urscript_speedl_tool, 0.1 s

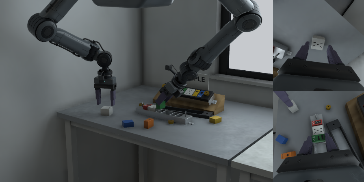R 113 531 1828, -52 75 42, 63 0 78, 44. L -151 550 1873, 0 100 0, -96 0 29, 61. Base. Camera 611, 0 26 97, 100 1 0

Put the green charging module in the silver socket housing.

speedl(in_tool([-0.029, 0.005, 0.035, 0.00, 0.00, 0.00]), a=5) # right
rq_move(164) # right
speedl(in_tool([0.000, 0.000, 0.000, 0.00, 0.00, 0.00]), a=5) # left
rq_move(90) # left
set_base([0.000, 0.000, 0.00])
